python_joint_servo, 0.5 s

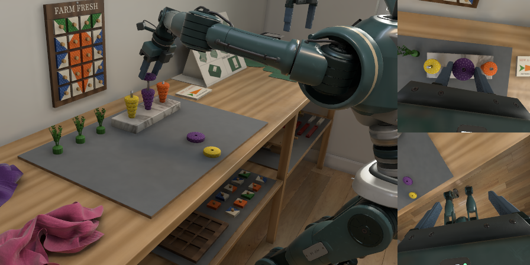R joints 129 35 -100 101 -56 97 -115, 396 -130 1143, 0 0 -100, 0 -100 0, 110. L joints 100 31 -107 62 -94 65 43, 679 263 967, 42 8 -91, 16 -99 -1, 49. Torso joints 362. Base. Camera -383 1031 1366, 66 -63 -42, -67 -74 6
right.servo_j([2.254, 0.618, -1.737, 1.766, -0.982, 1.698, -2.001])
right.gripper.move(0.110)
left.servo_j([1.752, 0.548, -1.865, 1.087, -1.641, 1.142, 0.745])
left.gripper.move(0.049)
torso.move(0.362)
base.move(0.000, 0.000, 0.000)

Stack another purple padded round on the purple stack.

right.servo_j([2.256, 0.617, -1.737, 1.764, -0.981, 1.700, -2.002])
left.servo_j([1.724, 0.543, -1.912, 1.090, -1.642, 1.077, 0.767])
left.gripper.move(0.040)
